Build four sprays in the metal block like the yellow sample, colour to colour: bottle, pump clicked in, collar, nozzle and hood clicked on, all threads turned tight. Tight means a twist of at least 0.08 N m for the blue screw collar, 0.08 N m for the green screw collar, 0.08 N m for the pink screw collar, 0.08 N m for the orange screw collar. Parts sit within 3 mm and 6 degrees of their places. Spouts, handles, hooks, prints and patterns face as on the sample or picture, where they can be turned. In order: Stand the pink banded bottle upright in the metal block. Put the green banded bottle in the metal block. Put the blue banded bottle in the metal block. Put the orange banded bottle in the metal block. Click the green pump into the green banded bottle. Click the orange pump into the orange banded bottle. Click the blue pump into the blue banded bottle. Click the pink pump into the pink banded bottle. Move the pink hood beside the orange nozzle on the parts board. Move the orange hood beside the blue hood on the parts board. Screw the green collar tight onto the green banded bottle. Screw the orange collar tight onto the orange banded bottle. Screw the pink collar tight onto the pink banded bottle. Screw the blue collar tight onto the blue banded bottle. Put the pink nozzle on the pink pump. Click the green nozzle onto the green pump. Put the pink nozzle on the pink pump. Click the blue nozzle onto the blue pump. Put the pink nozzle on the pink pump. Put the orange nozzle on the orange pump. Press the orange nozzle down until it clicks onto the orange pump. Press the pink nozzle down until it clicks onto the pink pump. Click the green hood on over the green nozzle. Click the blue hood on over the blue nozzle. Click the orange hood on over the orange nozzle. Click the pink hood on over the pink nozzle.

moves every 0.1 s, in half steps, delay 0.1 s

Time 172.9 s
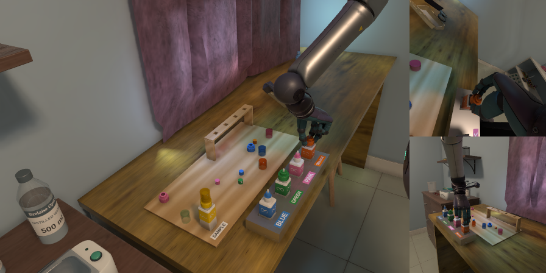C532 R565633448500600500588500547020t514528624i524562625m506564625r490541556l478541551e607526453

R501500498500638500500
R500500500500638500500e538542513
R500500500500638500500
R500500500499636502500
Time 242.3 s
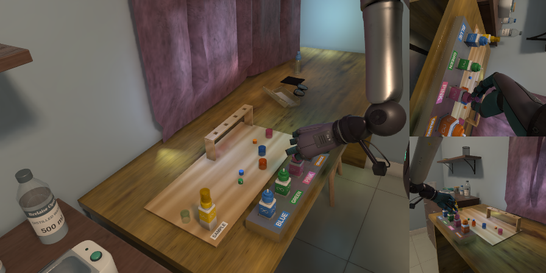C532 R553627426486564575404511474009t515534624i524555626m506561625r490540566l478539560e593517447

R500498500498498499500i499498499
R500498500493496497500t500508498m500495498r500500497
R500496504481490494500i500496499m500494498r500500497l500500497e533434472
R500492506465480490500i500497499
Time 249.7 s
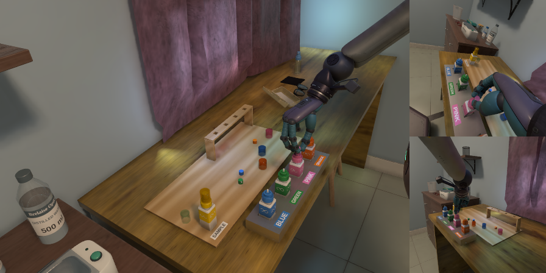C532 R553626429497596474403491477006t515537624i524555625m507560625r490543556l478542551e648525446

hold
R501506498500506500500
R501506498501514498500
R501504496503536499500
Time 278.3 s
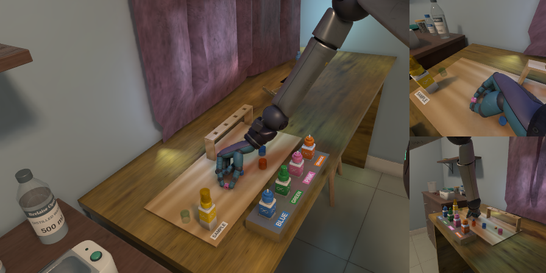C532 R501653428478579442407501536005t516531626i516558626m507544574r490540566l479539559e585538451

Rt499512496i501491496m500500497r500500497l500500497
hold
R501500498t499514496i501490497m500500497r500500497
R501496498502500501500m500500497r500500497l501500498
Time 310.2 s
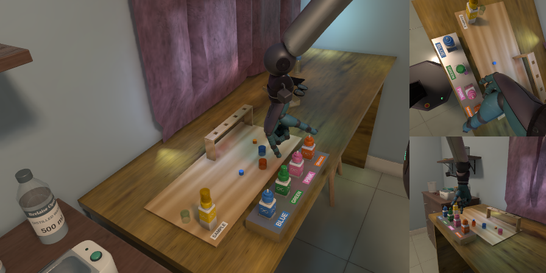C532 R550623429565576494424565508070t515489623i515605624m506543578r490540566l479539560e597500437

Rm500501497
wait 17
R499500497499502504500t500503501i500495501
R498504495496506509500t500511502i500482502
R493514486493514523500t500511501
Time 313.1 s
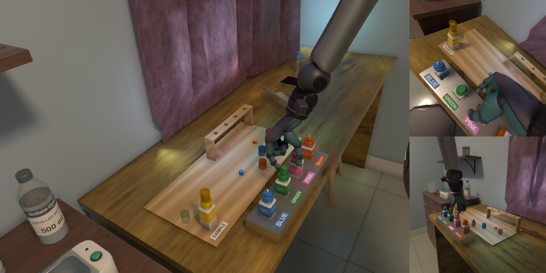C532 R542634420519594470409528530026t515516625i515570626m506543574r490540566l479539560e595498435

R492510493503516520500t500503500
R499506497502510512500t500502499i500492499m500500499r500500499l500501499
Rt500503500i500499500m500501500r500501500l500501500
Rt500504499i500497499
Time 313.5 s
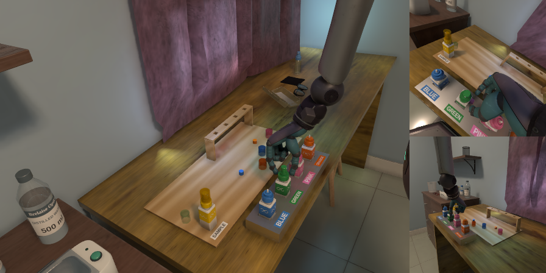C532 R540636418502595469410515540016t515523625i515565626m506543574r490540566l479539560e581498429

Rt501508499i501495499m500500498r500501498l500500498
Rt500501500i499500500m500500501r500499500l500499500
Rt500503499i500497499m500500499r500500499l500500499
Rt499499501i499505501m500500502r500500501l500500501
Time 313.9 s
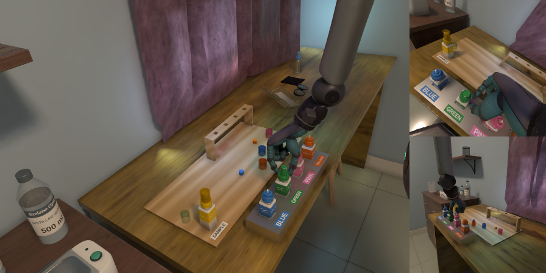C532 R540637418501595469410515541008t516529624i516561625m506544573r490541565l479539558e581498429

Rm500500501r500500501
R503502499
R503510499
R503522499
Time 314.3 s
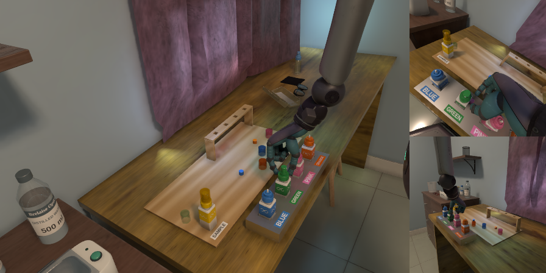C532 R540637418501595469410515541011t515528625i515565626m506544574r490540566l478539559e581498429

R502532501
R502538501
R502534501
R501524498
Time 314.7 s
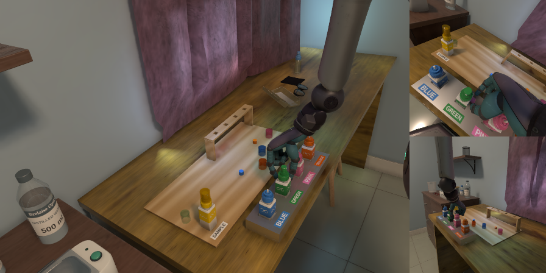C532 R540641418501595469410515541012t515528625i515565626m506544574r490540566l478539559e578502431

R503514499t500506500i500494500
hold
R503502499500502500500t500506500i500494500
Rt500506500i501493500
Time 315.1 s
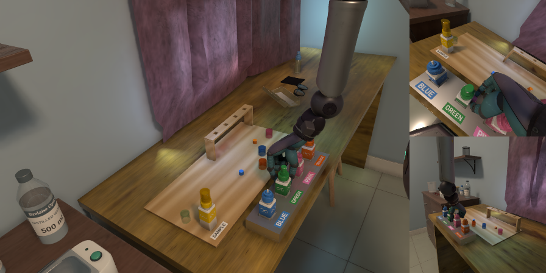C532 R540645418501595469410515541006t515532625i515561626m506544574r490540566l478539559e576506432

Rt500502499i500497499
Rt501506498i501493498m500500498r500500498l501500499
Ri501494497m500500497r500500497l501500497
Rt501508498i501493498
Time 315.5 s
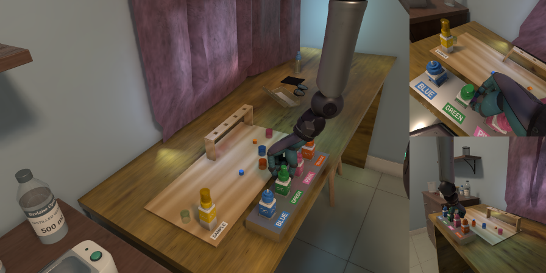C532 R540645418501595469410515542003t515533625i516558626m506544574r490540566l479539559e575506432

Rm500500497r500500497
Rm500500497r500500497l500500498
R500498500
R500488500m500500497r500501498l500501498
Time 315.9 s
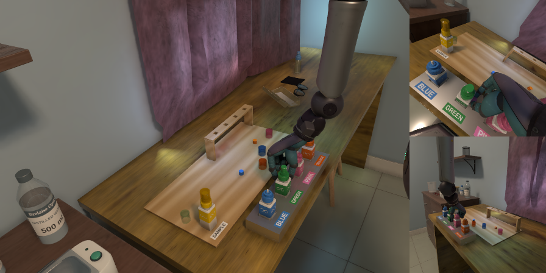C532 R540645418501595469410515542002t515534625i516558626m506544570r490540562l479539556e575506432

R500474500
R498440499503494499500
R492408499508486497500m500500498r499501499l500500499
R479398498518466492500
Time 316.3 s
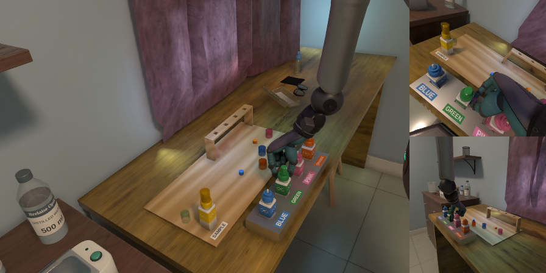C532 R540641418502595469410515541002t515534625i516558626m506544568r490541560l479540554e578502430

R465412497528444490500
R452444496541426488500
R444470499549414491500
R443490497550410498500
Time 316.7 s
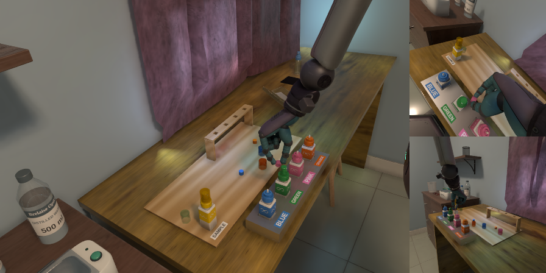C532 R535626419513598485403516517002t515534625i516558626m506544566r490541559l478540554e588490423

R446498496550408505500
R450500495549408511500
R452500496548408519500
R452500501547410527500
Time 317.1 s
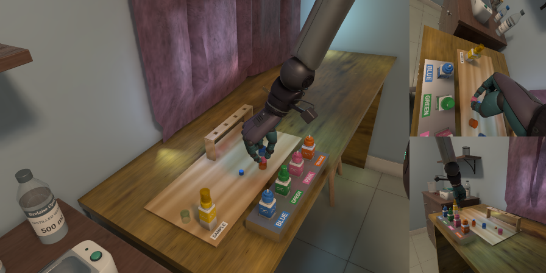C532 R525625420511597522406517469002t515534625i516558626m506544566r490541559l478540554e577488414

R454500503543410532500
R456502508539410537500
R456504508533410541500
R457518511527410547500
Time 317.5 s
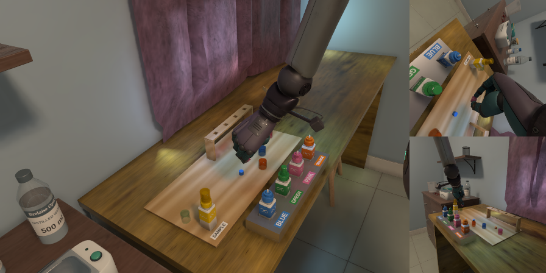C532 R515625421476587544432517429002t515534625i516558626m506544566r490541559l478540554e567490406

R458534514519410549500
R457572515512410550500
R457604515506414550500
R465612512500428543500
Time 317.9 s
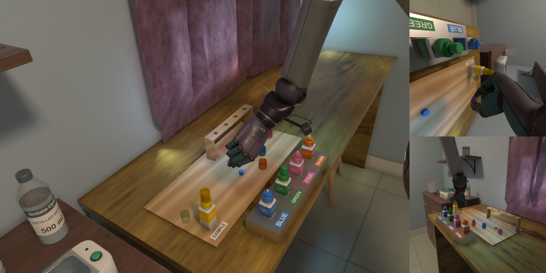C532 R506630422433568530473515405002t515534625i516558626m506544566r490541559l478540554e561503417

R475596509496444533500
R487560506496466520500
R495530502
hold
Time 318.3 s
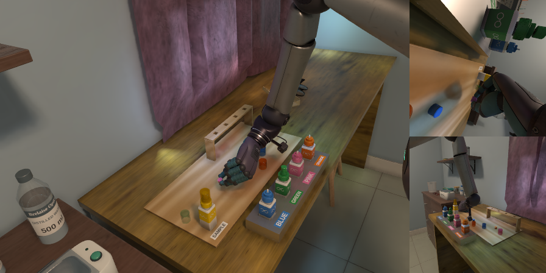C532 R499646423415552501506512401002t515534625i516558626m506544566r490541559l478540554e555529429

hold
hold
R503502499
R503506499
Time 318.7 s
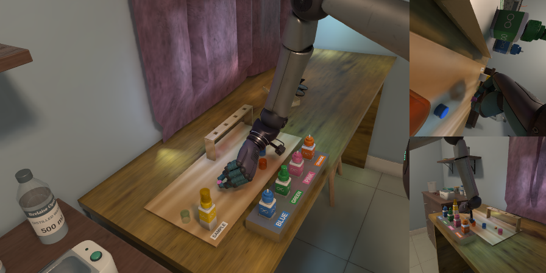C532 R499647423414551499508512401002t515534625i516558626m506544566r490541559l478540554e555531430

R503514499
R502520501
R502524501
R502522501
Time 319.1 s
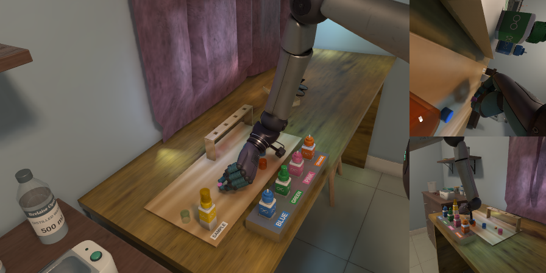C532 R499650423414551499508512401002t515534625i516558626m506544566r490541559l478540554e555532430

R504516500
R504510500
R504504501
hold
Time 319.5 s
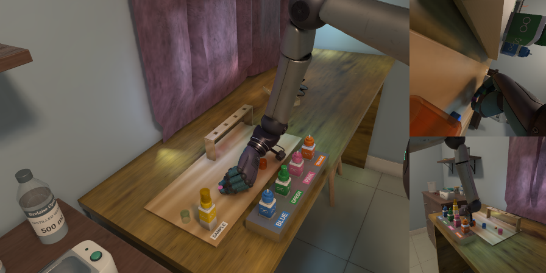C532 R499653423414551499508512401002t514534625i516558626m506544566r490541559l478540554e554535431

hold
Rt502505499i501495499
Rt500502500i500498500
Rt500499500i500501500
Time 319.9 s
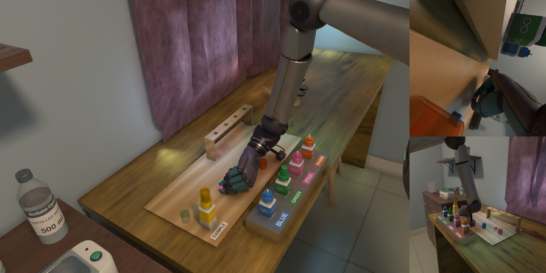C532 R500653424414551499508512401003t515534625i516558626m506544566r490541559l478540554e554536431

Rt500497500i500503500
Rt500495499i499505499
Rt500494499i499508499m500499503r500500502l500500502
Rt500497500m500498504r500499505l500500503
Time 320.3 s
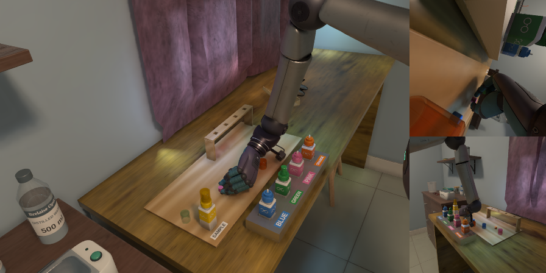C532 R500653424414551499508512401008t514530624i515561626m506544566r490541559l478540554e554536431

Ri500503500m500499504l500500503
Rm500499503r500499504
R503494499t501501500m500500502r500500502l500500502
R503486499i500499500m500500502r500500502
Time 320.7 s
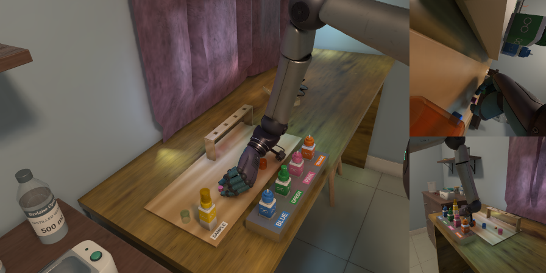C532 R500653424414551499508512401012t514528625i515566625m506542571r490540565l478540557e554536431

R503474499m500500502
R502460501m500501502
R502458501
R502470501l501499501
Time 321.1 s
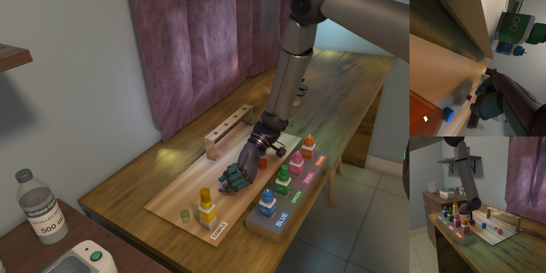C532 R500649424414551499508512401011t515528624i515566625m507543573r490540566l478540558e555533430

Rm500501501
R501494498
hold
hold
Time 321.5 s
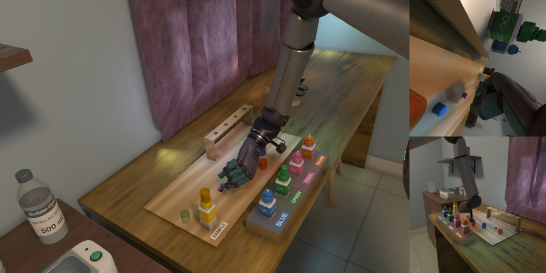C532 R500646424414551499508512401011t515528624i515566625m507544574r490540566l479539559e555529430

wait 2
Rt500496501i500506501m499500504
Rt500484502i500519502m499502520
Rt500470501i502530501m498522542
Rt500465498i506531498m500555545
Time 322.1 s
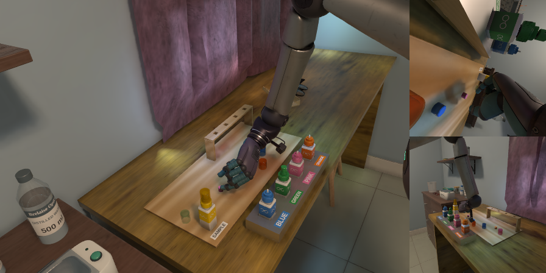C532 R500646424414551499508512401026t515520626i515577627m506543586r490540566l479539559e555529429

Rt500473497i506523497m500558531
Ri507512497m502540509
Rm501518500
Ri502501500
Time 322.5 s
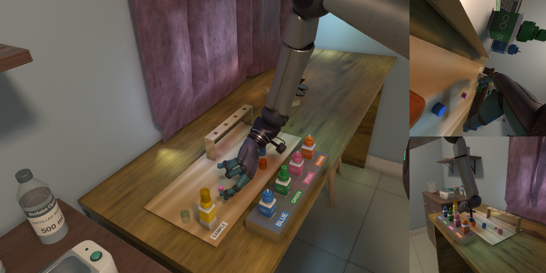C532 R500646424414551499508512401096t515489623i523604625m506601625r490540566l479539559e555529429

hold
hold
hold
hold
R505498504500500494500t500511502i500492501m500494500
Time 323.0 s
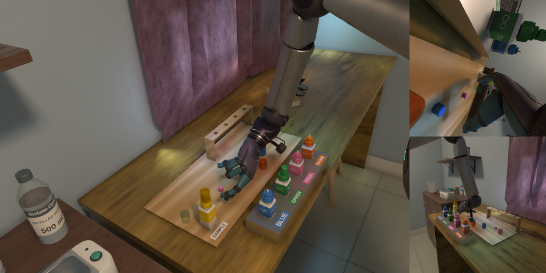C532 R500646424414551499508512401096t515488623i524606624m506606625r490540566l479539559e555529429

R509496510502500484500t500518502i500486501m500488500
R517492522505500459500i500486500m500488500
R526488536506500436500t500512500i500489500m500488500
R531484547505502416500t500511500i500488500m500488500
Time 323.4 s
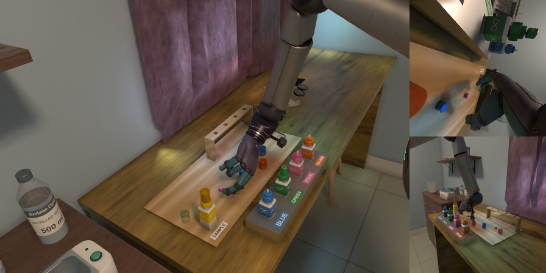C532 R502646426422563500510512401074t515504625i524591625m506594625r490540566l479539559e554526427

R534484554505504407500t500513500i500487500m500488500
R534486556502508404500t500514500i500488500m500488500
R534486556497510404500t500510500i500488500m500488500
R528490548496510417500t500509500i500488500m500488500
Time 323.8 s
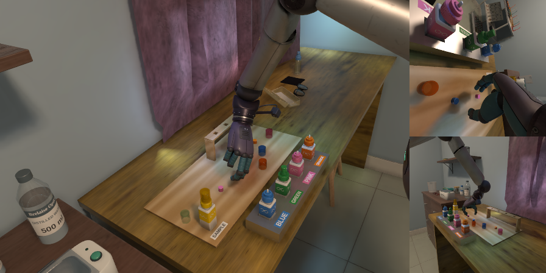C532 R509645435465593502513507401045t515519625i524577625m506580625r490540566l479539559e545523413

R525494536497508437500t500508500i500490500m500488500
R516496519498506462500t500503500i500495500m500495500
R510498508498504482500t500504500i500498500m500495500
Rt500504499i500498500m500499500r500500499
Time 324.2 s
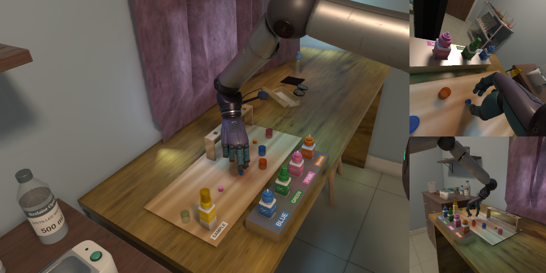C532 R513644440499600500510500400026t515526625i524566625m506568625r490540566l479539559e540534410

Rt500502500i500499500m500497500r501500500
R502500501t500504499i500497500r500500499
Rt500499500i500501500r500500501
Ri500501500r499500500
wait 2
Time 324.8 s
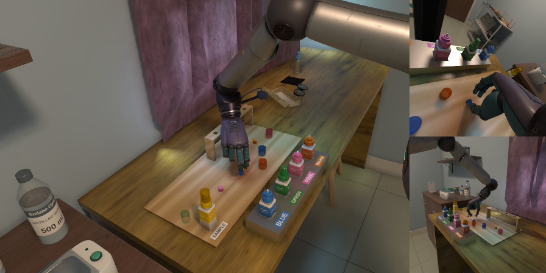C532 R514644441500600500509500400022t515528624i524566625m506565625r490540566l479539559e539535411

R502502501
R502510501r501500500
R502522501
R500532500
R502538501
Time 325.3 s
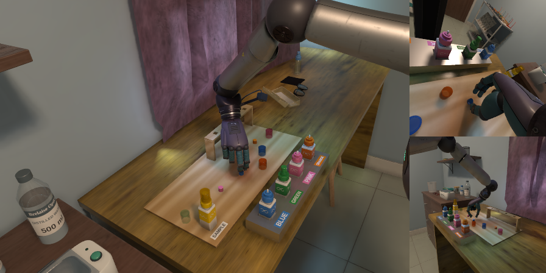C532 R514646441500600500509500400022t515528624i524566625m506565625r490540566l479539559e539536411

R502534501
R502524501
Rt500505500i500495500m500495500
R500504500
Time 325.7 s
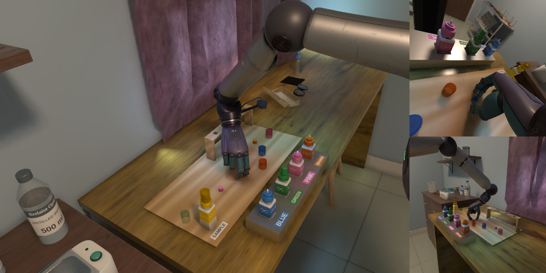C532 R513652441500600500509500400022t515528624i524566625m506565625r491540566l479539559e539541412

Ri500495500m500495500
R503500499500502500500t500504500i500495500m500495500
Rt500504500i500495500m500495500
Rt500504500i500495500m500495500
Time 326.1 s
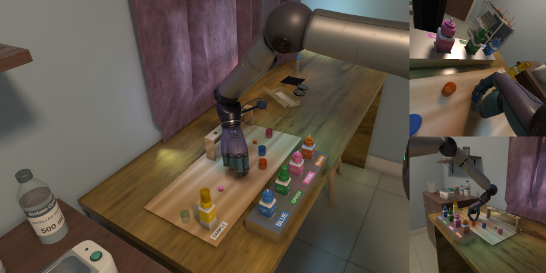C532 R513652441500600500509500400011t515533624i524559626m506558625r491540566l479539559e539541412

Rt500501500i500499500m500499500
Rt501505498i499498498m500498498r500500499
Rt501510497i499496498m500497498r500500497l500500497
Rl501500497
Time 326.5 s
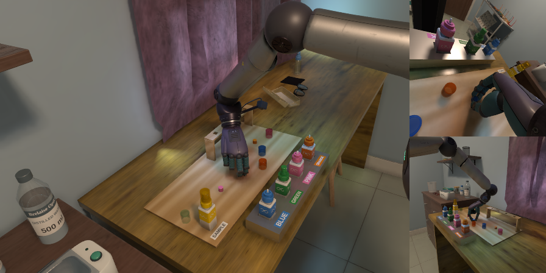C532 R513652441500600500508500400009t515534624i524558625m506557625r491540566l479539559e539541412

R503498499i499495499r500500497
R505494493500508500500m500496498r500500497l501501498
R507486483500520500500t501507498l500500498
R512470459500546500500r499500497l500500498
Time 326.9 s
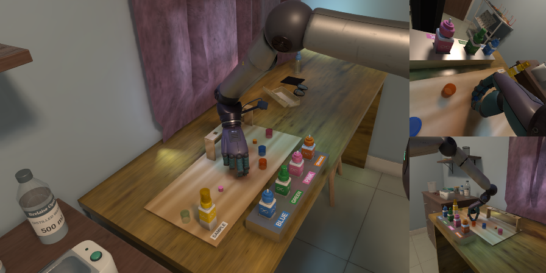C532 R514652440501600500506500400007t515535624i524558626m506557625r491540562l479540556e539541412

R518454434502572501500r499500497l500500498
R526440413502596501500
R528432401499610502500r500501497l500501498
R530428398499616502500
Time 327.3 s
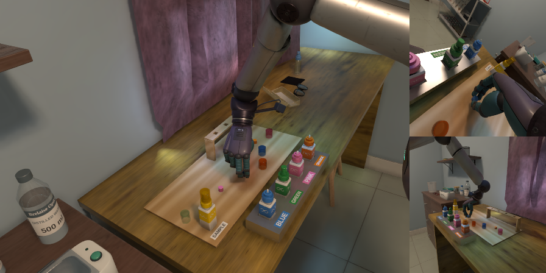C532 R516644429500600501464501407007t515535624i524558626m506557625r490540559l479540553e540526407

R530428398498616499500
R532430399498614499500r500501499l500501499
R533432401498612499500
R533436406498606499500
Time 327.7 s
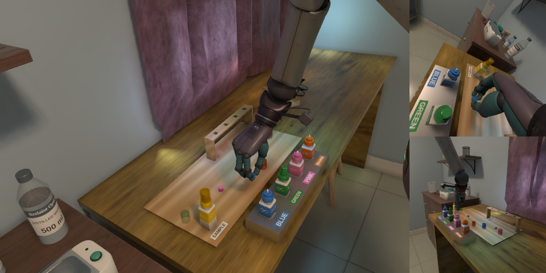C532 R520632412499600500413500451007t515535624i524558626m506557625r490541557l478541552e549502397

R531440411499600497500r500501499
R528456423499590497500
R523476436500574500500
R519494458500552500500
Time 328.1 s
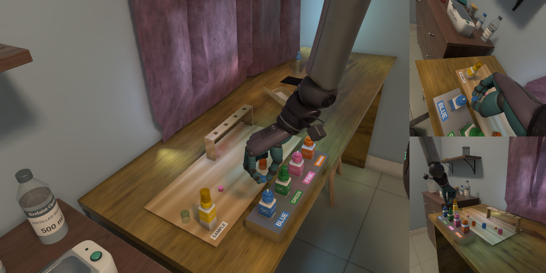C532 R524623397501600500400501507007t515535624i524558626m506557625r490542556l478541551e559487380

R509502478500530500500
hold
R502502501
hold
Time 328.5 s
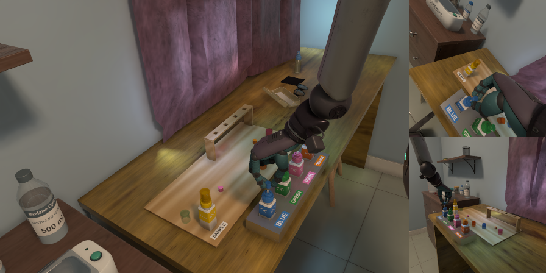C532 R526623393501600499403501525007t515535624i524558626m506557625r490542556l478541551e559486369

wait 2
R502498501499500502500t501514495i499492497m500494497
R504500501497500503500t502521492i498488496m499491496
R504504501494500504500t502522491i498488495r499501500
R503510503494500504500m499490496
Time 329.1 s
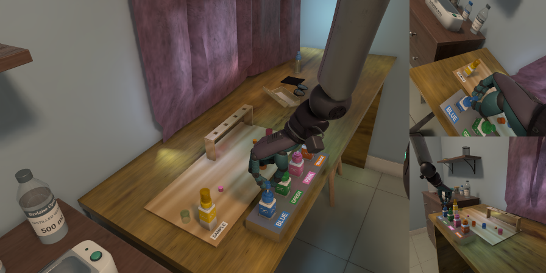C532 R526623393500600499403500525006t515536624i524557625m506557625r490542556l478541551e559487369

R501514503t503520492i497488495
R502518501i496487495
R502518501499500502500
R504518500
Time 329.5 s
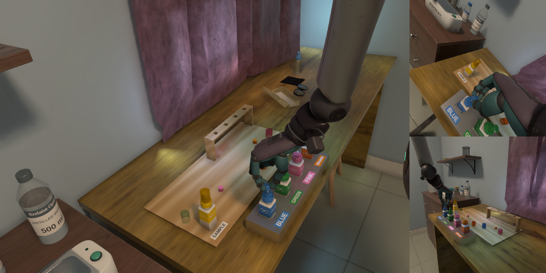C532 R526625393498600496403499525004t514538623i525558626m505555625r489543556l478541551e556489371

R504516500e480520496
R504516501e483518495
R504514501e486516497
Ri497485494m501493497e489512500
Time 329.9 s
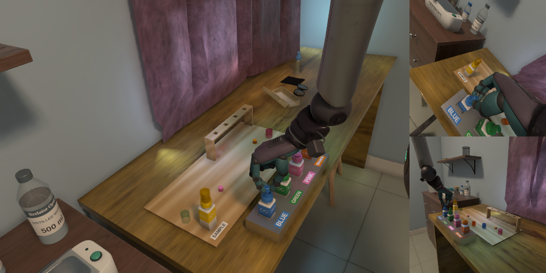C532 R526627393497600496403498525004t515538623i524558626m505554624r489543556l478541551e554491371

R503506499
R502502501
R503496499
R504492500
